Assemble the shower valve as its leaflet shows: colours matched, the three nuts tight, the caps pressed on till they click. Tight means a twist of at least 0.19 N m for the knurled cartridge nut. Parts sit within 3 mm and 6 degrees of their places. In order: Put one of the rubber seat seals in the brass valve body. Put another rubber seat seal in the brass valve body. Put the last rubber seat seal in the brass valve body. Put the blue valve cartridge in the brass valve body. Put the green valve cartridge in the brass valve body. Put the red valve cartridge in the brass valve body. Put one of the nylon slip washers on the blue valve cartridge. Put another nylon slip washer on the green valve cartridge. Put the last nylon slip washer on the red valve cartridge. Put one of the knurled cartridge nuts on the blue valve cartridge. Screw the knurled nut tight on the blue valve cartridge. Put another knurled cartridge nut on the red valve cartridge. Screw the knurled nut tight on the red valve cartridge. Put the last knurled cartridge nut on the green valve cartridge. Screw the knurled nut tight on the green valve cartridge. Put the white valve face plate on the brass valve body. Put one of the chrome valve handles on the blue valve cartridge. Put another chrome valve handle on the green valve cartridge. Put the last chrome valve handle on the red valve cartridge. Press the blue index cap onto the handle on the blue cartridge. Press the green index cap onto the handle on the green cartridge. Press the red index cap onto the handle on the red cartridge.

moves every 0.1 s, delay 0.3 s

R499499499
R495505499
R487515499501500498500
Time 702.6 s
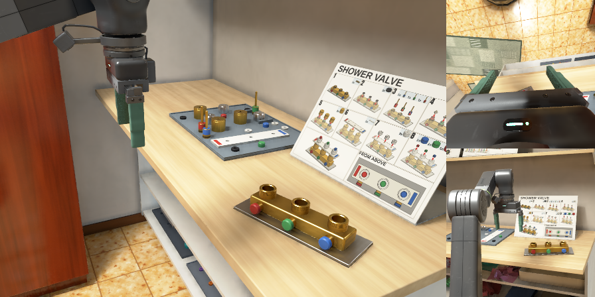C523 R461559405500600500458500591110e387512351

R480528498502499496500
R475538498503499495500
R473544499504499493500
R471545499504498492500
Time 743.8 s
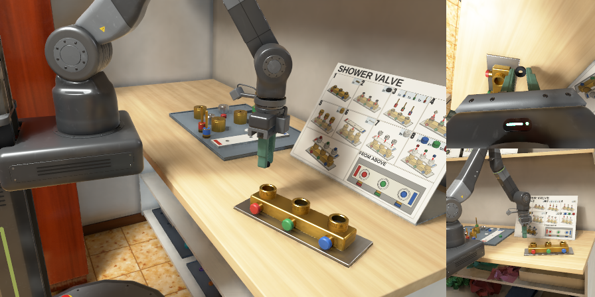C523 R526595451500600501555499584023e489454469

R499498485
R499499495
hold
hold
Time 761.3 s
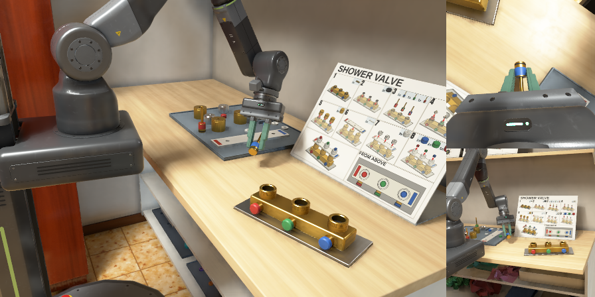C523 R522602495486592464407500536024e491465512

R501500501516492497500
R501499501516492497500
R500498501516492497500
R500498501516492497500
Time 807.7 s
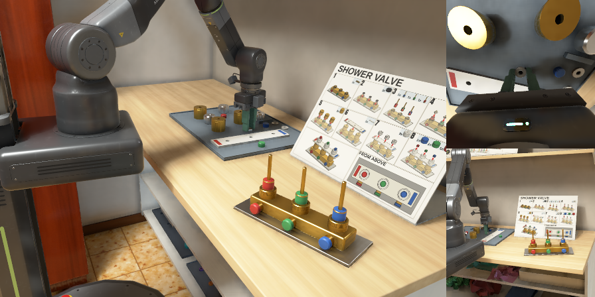C523 R522607557500600500568500574024e478471536

R512487449
R512488448
R513489448
R513489448
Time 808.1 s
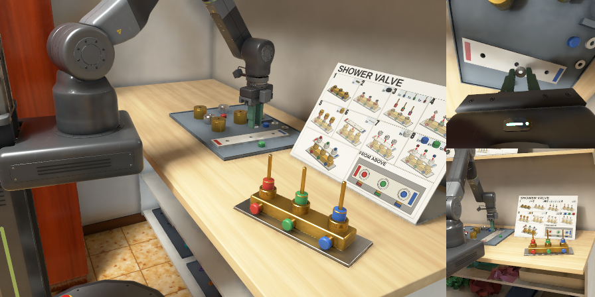C523 R526601536500600500568500574024e481463523

R513490448
R513489449
R513490449499501500500
R513489449
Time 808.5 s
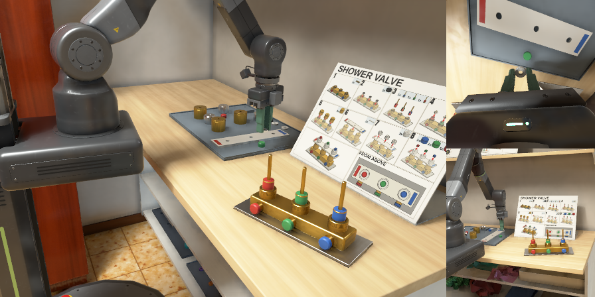C523 R532596513500600500567500574024e485458509

R513489449
R512489449
R513489449
R513488449
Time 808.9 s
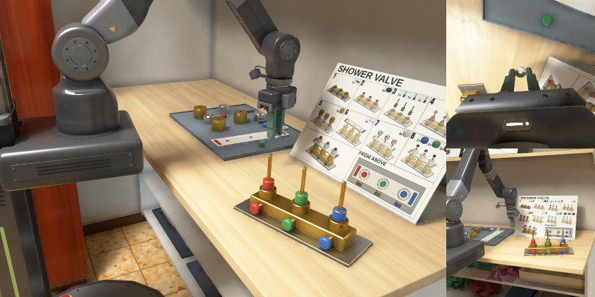C523 R536592494500600500568500573024e487455495

R513488450
R513488450
R512488450
R512487450
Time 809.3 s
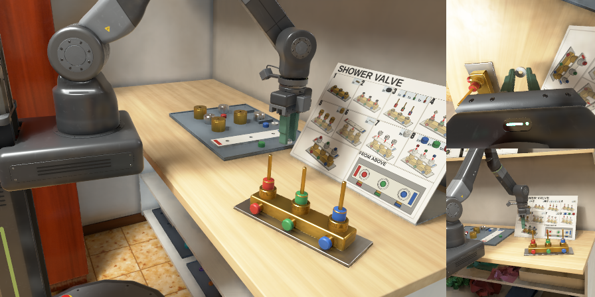C523 R542587469500600500568500573024e489454481

R513486450
R513486450
R512486451
R512485451
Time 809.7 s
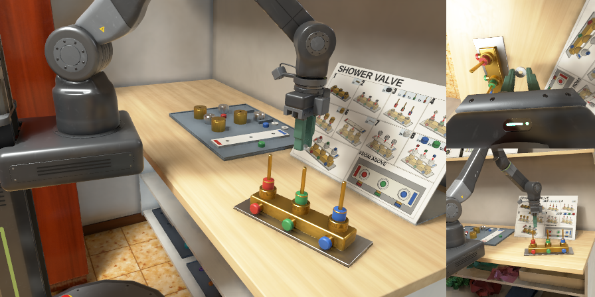C523 R547582449500600500568500573024e489454469

R512484451
R512484451
R512485453
R510487461
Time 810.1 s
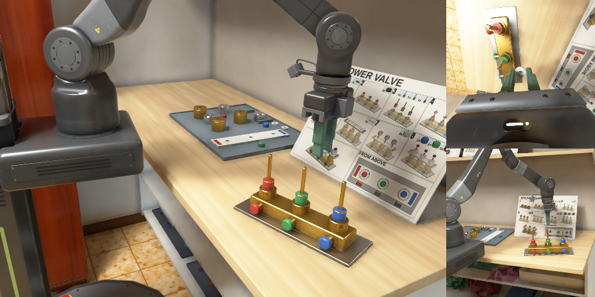C523 R553575425500600500568500573024e490456458

R506490472
R502495486
R500498496
hold
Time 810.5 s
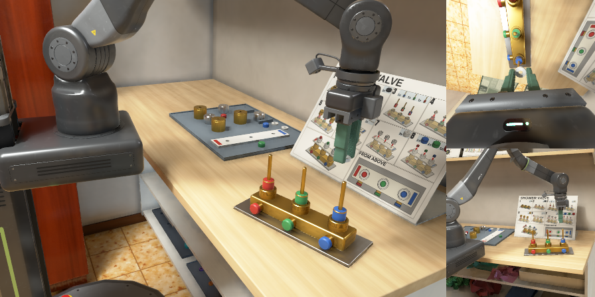C523 R556571410500600500568500573024e491459449

hold
hold
hold
R498499501
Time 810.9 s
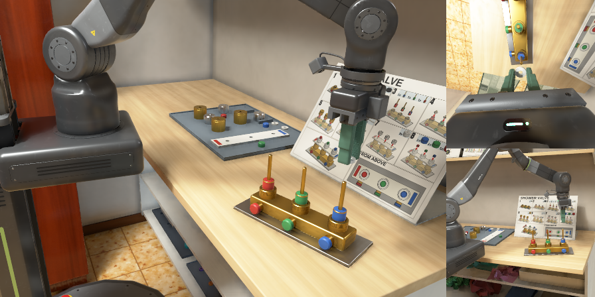C523 R557571409500600500568500573024e491459449

R497499502
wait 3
R500511501
R501523501
R501525501
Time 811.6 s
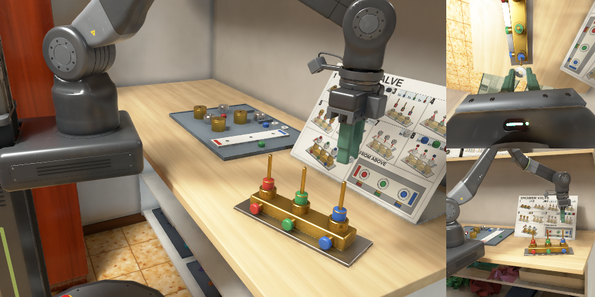C523 R556571409500600500568500573024e491459449

R500520500
R499517500500500499500
R498519500
R499524501
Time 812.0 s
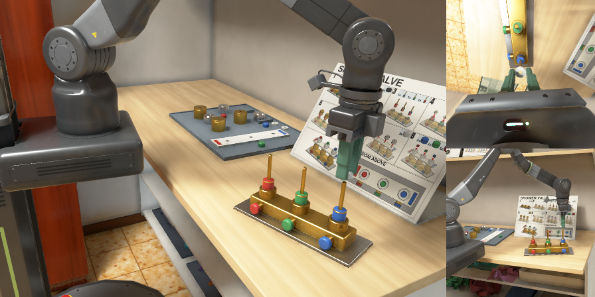C523 R557580409500600500568500573024e495464448

R499529501
R499526501
R498518500
R498508500
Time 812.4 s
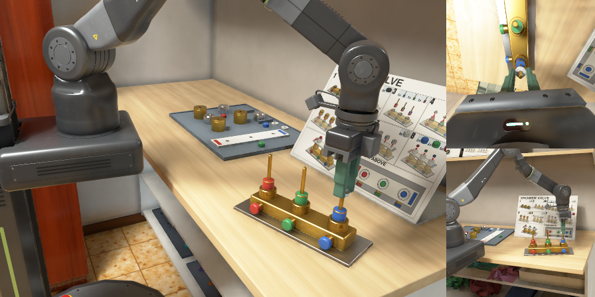C523 R557591410500600500568500573024e499469446

hold
R499500501
hold
R499500501500500500514
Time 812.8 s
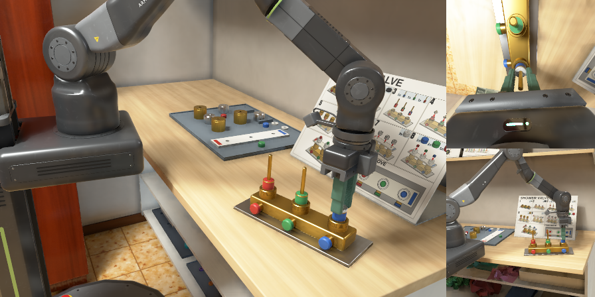C523 R557596409500600500568500573024e501472445

R499499501500500500513
hold
hold
hold
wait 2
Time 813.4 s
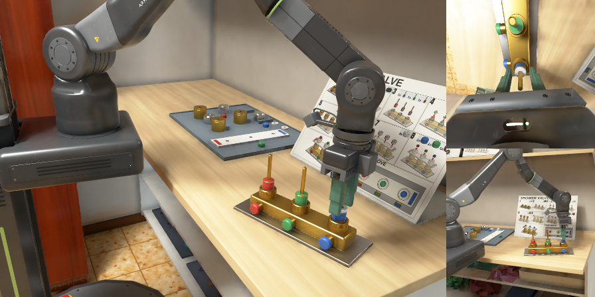C523 R557596410500600500568500573037e501472446

hold
R499494500
R498489501
R496480503
R493472507
R485466517
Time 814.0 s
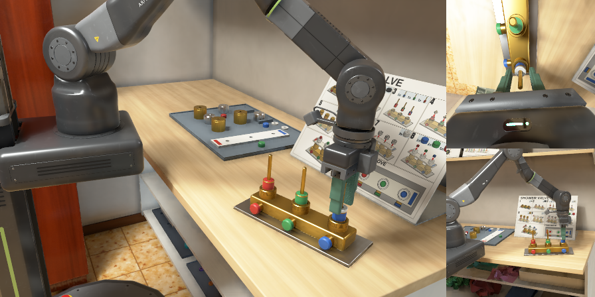C523 R557594410500600500568500573037e500471446

R477466528
R474473538500499500500
R474482544501497500500
R477489548501495500500
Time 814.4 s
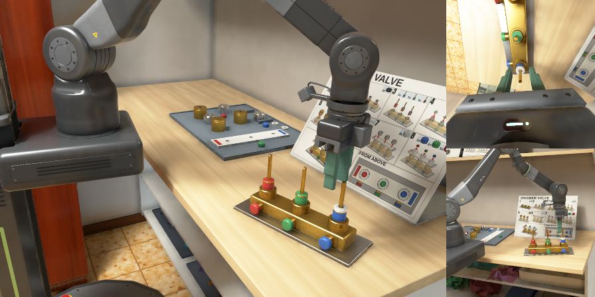C523 R551581417500600500568500573037e492459451

R480493550500495500500
R483497552500494500500
R486500554500493501500
R489503554500492501500
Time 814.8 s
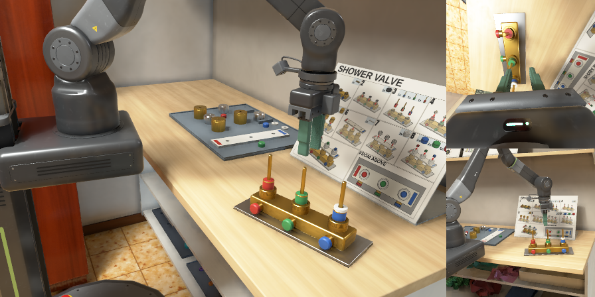C523 R541575440501600500563500578037e483450463

R490504554501491500500
R493505554501491500500
R495506554500491500500
R497507554500490500500
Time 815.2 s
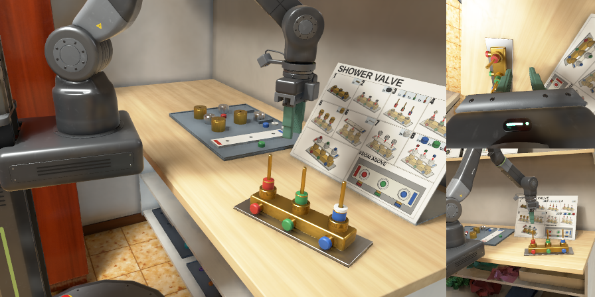C523 R538577463500600500553500585037e480447475

R498508554501489500500
R500509553501489500500
R502509553501490500500
R503509553501489500500
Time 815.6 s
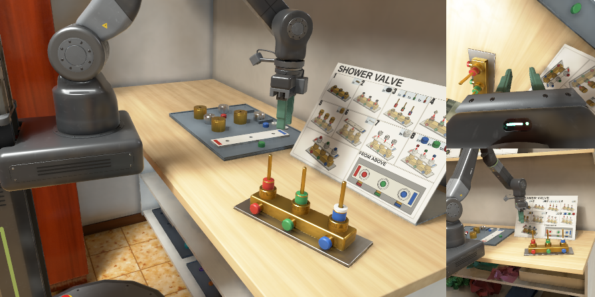C523 R538580484500600500541501591037e481448488

R504509553500489500500
R505510553500489499500
R506511553501488499500
R507511552501488500500
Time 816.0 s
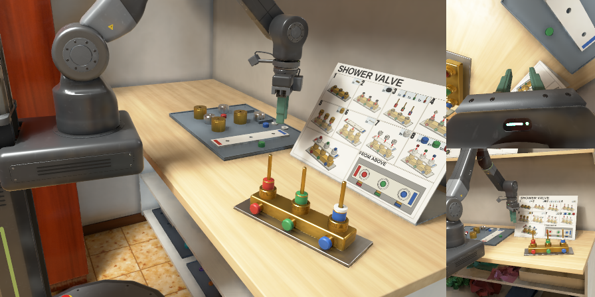C523 R540584507500600499526501597037e483453501

R508511551501488500500
R508511551501488500500
R509511552500488500500
R510511552500488500500
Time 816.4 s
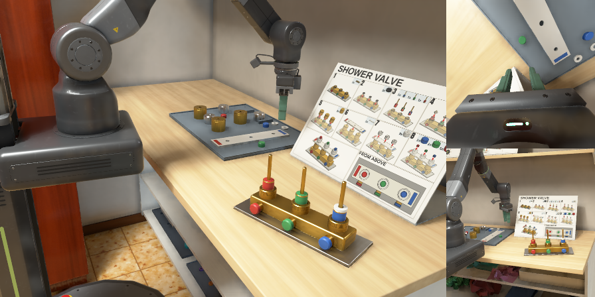C523 R544589530500600500508500600037e485461514

R510511551501488500500
R510512550501488500500
R510512548501488499500
R509512540501491499500
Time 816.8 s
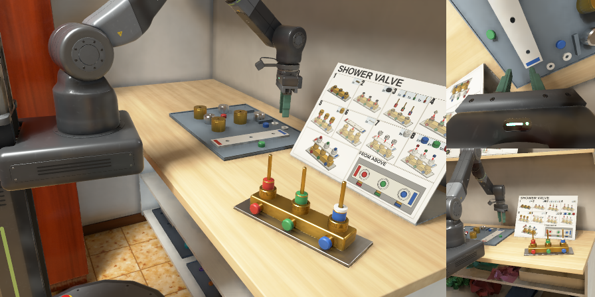C523 R549595552500600499490500599037e488471526

R506511528501493500500
R502506514
hold
hold
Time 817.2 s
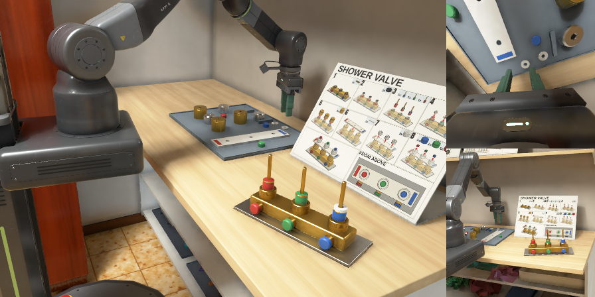C523 R553600570500600500476500597037e490483536

R500499498
hold
hold
R500499498
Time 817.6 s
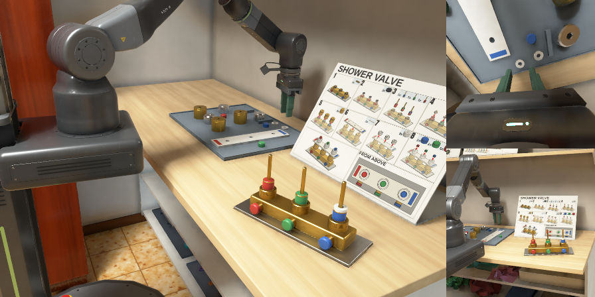C523 R554601571500600500475500597037e490484536

R501499497
hold
hold
hold
R498512500
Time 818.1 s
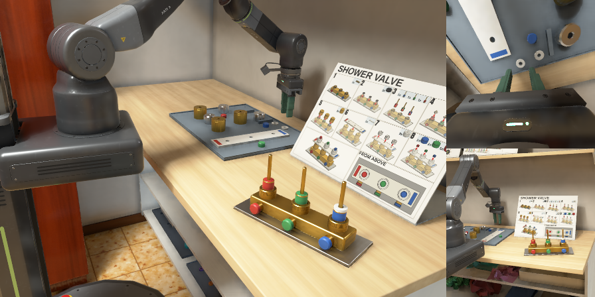C523 R554601570500600500475500597037e490484536

R497525500
R497529500
R499524499
R499514499
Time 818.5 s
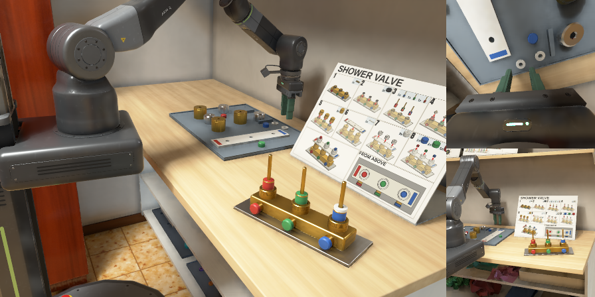C523 R553606571500600500475500597037e491487537

hold
hold
R500499498500500500483
hold
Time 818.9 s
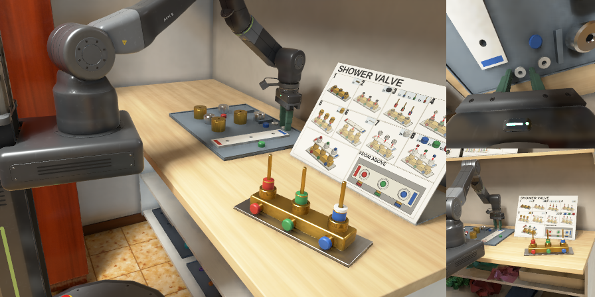C523 R553613571500600500475500597037e492492539

hold
R499499499
hold
R499499500500500499493
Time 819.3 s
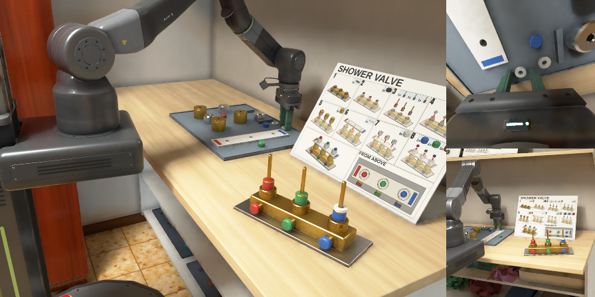C523 R553613571500600500475500597024e493492539

hold
R499499499500500500500
hold
hold
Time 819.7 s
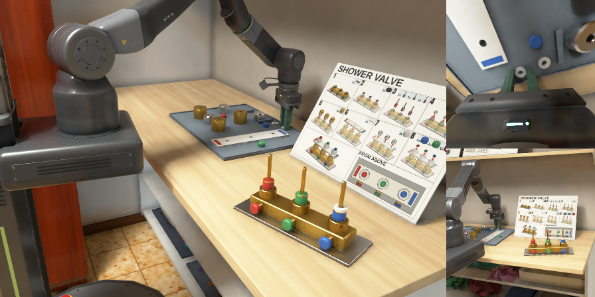C523 R553613571500600500475500597024e492491539

hold
R498487493500501500500
R497476485500503500500
R494473470500506500500
R492477456500509500500
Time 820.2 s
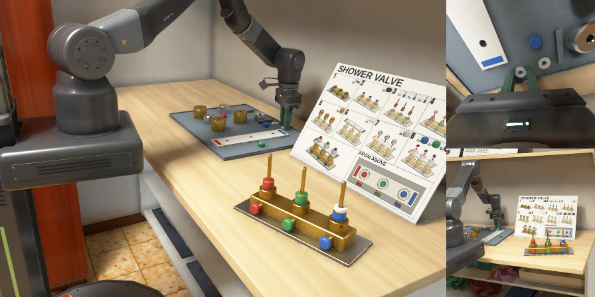C523 R553612570500600500475500597024e492490538

R492480449500510500500
R492483447500510500500
R493485447500510500500
R493485447500511501500
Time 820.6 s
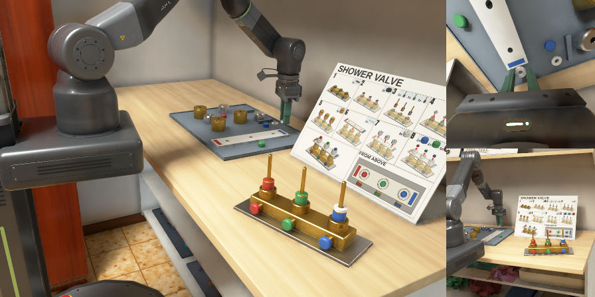C523 R550601553501600500487500599024e490476528

R494486446499511501500
R495487446499510500500
R495487446499510500500
R496487446500510500500
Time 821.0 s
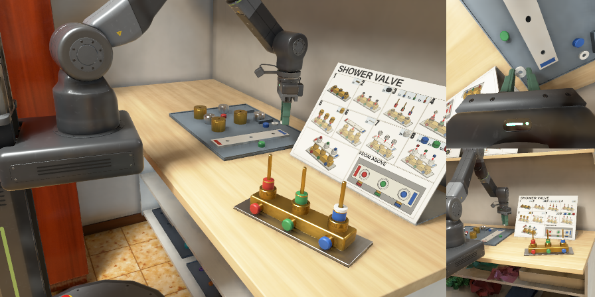C523 R546595531500600500503500600024e489465515

R496487446500510500500
R497487447500511500500
R497487447499511500500
R497487446499510500500
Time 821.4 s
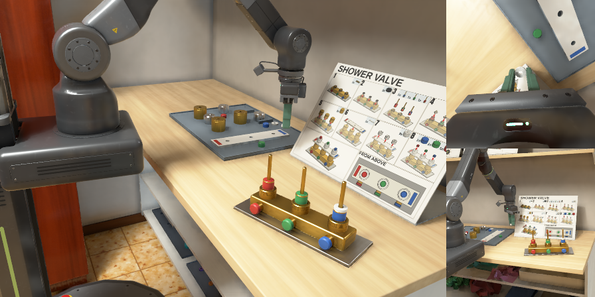C523 R544590507500600501518499598024e488457502

R497487446499510500500
R498487447500510500500
R499487447500510500500
R499488447499510500500
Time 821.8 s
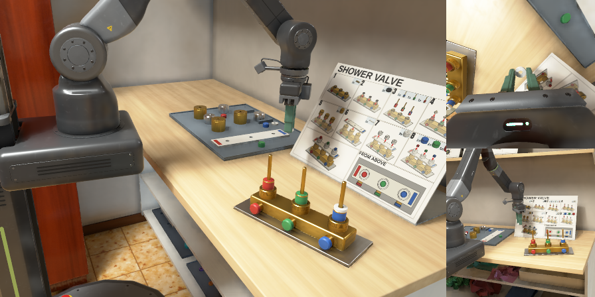C523 R543584484500600500533500594024e486452488

R499487447499511500500
R499486447499511500500
R499487447500510500500
R499487447500510500500
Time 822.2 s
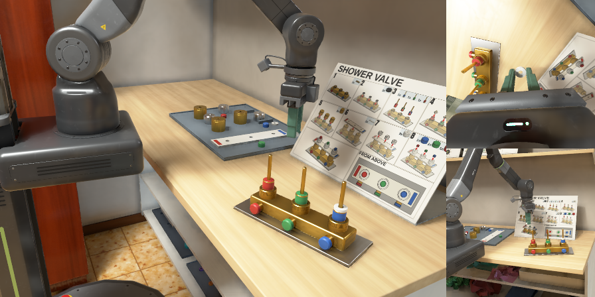C523 R542578458500600500550500587024e484449475

R499487447499510500500
R500487449499510500500
R500489458499509500500
R499493469500507500500
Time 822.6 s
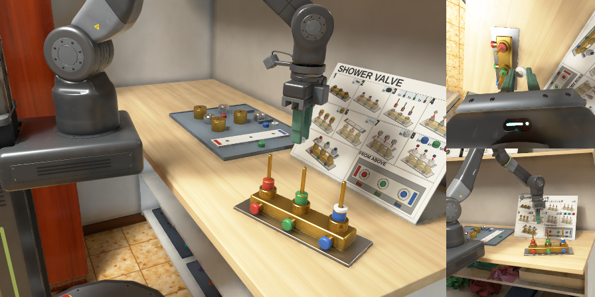C523 R541574438500600500561500580024e482448463

R499496484
R499498495
R499499500499500500500
hold
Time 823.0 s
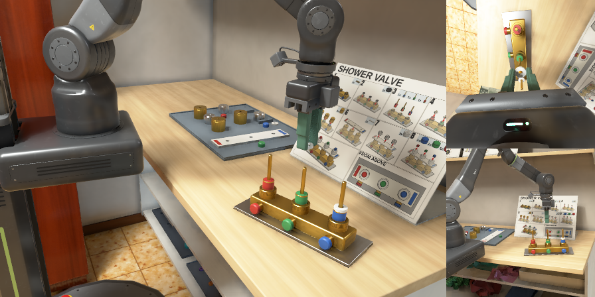C523 R541571424500600501568499573024e481449456

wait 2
R499499501
R499499502
R498499503
hold
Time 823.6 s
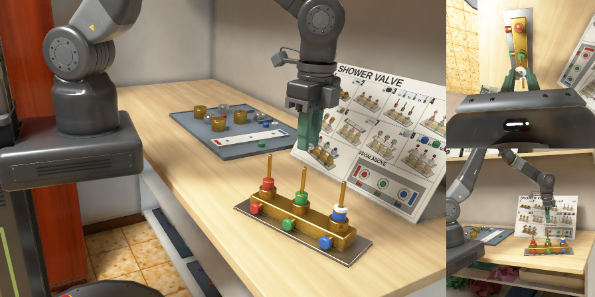C523 R541571423500600500568500573024e481449456

hold
hold
R499511501
R499523501
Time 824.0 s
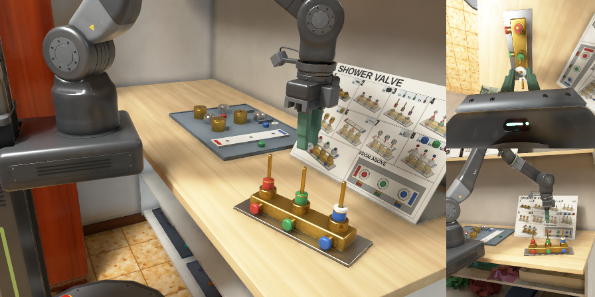C523 R541571424500600500568500573024e481449457

R499526501
R499521500
R498518500
R498518501
R499524501
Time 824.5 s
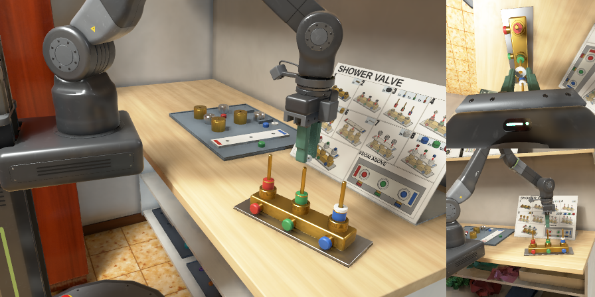C523 R541580424500600500568500573024e487454455

R499529501
R499526500
R498517500
R498508501
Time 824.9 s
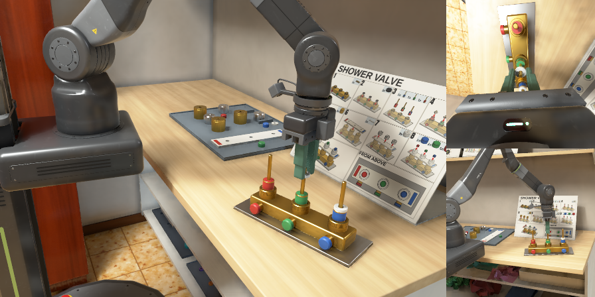C523 R541590424500600500568500573024e493459454

R499502501
hold
hold
R499499501500500500515
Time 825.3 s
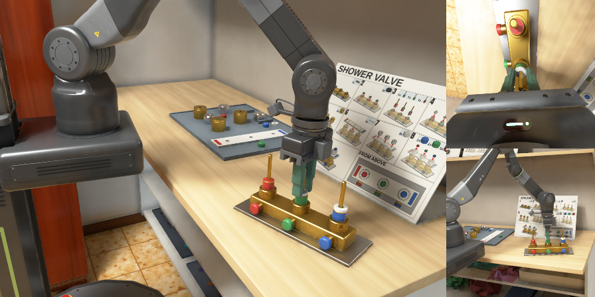C523 R541596424500600500568500573024e495462453

R499499501500500500514
hold
hold
R499498500
hold
